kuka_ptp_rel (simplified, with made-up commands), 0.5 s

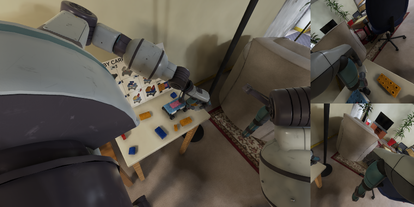R joints 56 9 -46 122 6 -115 49, 597 73 1000, 0 0 -100, 100 0 0, 119, tips 21 -14 152, 30 130 154, 6 130 155. L joints 77 76 -91 116 42 -28 34, 580 325 805, 6 -2 -100, -87 49 -6, 13, tips 24 -34 134, 26 -79 136, 9 -54 81. Torso joints 498. Base. Head 58 53. Camera 143 63 1457, 31 51 -80, 85 -52 0

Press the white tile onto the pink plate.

R: PTP_REL {A1 0.07, A2 -0.04, A3 0.00, A4 0.04, A5 -0.02, A6 -0.08, A7 -0.01}
L: PTP_REL {A1 12.75, A2 4.56, A3 -10.71, A4 -1.28, A5 43.87, A6 1.95, A7 -54.95}
L: GRIP(0.0)
L: SET_middle({middle_x 0.0, middle_y -1.0, middle_z -1.3})
